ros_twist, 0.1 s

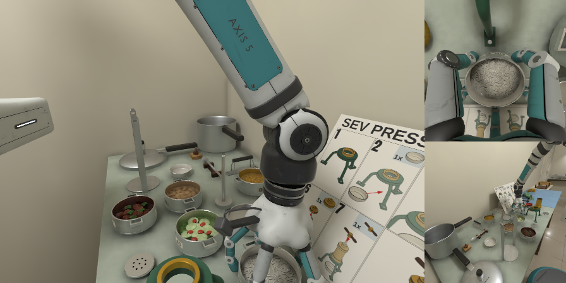R 609 -9 31, -8 -3 -100, 56 82 -7, 100, tips 0 -59 147, 56 -18 146, 34 46 147, -33 46 147, -54 -18 146. Base. Camera 505 -295 373, 3 94 -33, 100 -4 -2

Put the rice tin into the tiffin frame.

twist: {linear: {x: 0.000, y: 0.000, z: 0.000}, angular: {x: 0.00, y: 0.00, z: 0.00}}
gripper: {position: 0.081}
thumb: {thumb_x: 0.000, thumb_y: 0.025, thumb_z: -0.004}
index: {index_x: -0.022, index_y: 0.018, index_z: -0.012}
middle: {middle_x: -0.005, middle_y: -0.005, middle_z: -0.013}
ring: {ring_x: 0.016, ring_y: -0.015, ring_z: -0.014}
little: {little_x: 0.019, little_y: 0.016, little_z: -0.013}
cmd_vel: {linear: {x: 0.000, y: 0.000}, angular: {z: 0.00}}
